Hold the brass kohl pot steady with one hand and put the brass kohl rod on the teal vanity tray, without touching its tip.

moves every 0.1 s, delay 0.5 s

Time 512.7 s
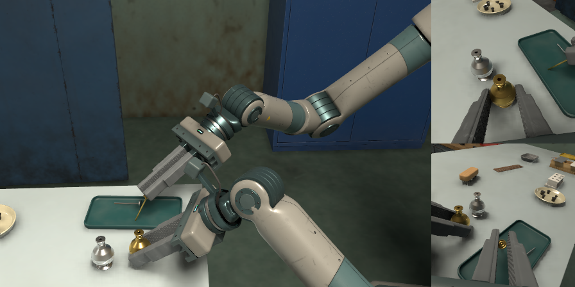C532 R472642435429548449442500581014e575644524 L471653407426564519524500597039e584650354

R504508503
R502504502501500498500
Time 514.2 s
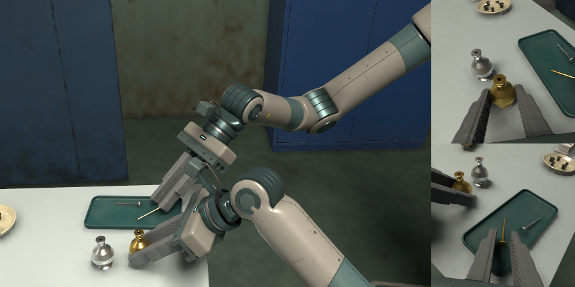C532 R477651438437563454441500581022e574642525 L471653407426564519524500597042e584650354

R519457513500500500540 L513489498500500500509
R520458514500500500540 L522480495
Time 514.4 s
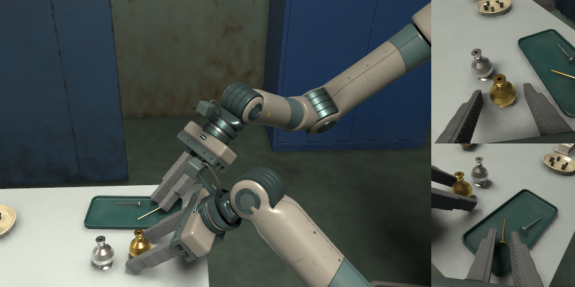C532 R477651439437563454441500581022e574642526 L471653407426565519524500597066e584650354

R518461513500500500540 L531473493500500500508
R515469511500499500527 L537468492
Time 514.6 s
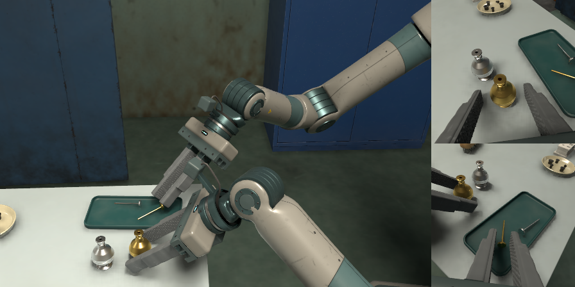C532 R479647439437563454442500581022e573641527 L471653407426565519524500597066e584650354

R511477508 L539466492500500500503
R507486506 L534470493
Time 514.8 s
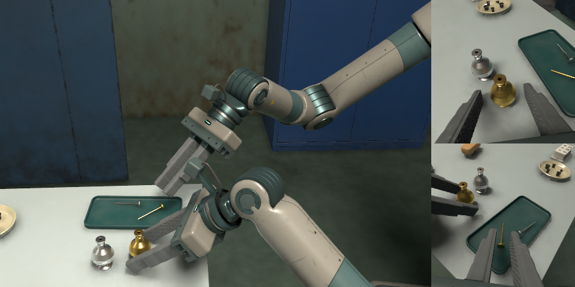C532 R481640441437563454442500581022e571639528 L472652407426565519524500597066e584650353

R505492503 L528476495
L517485497
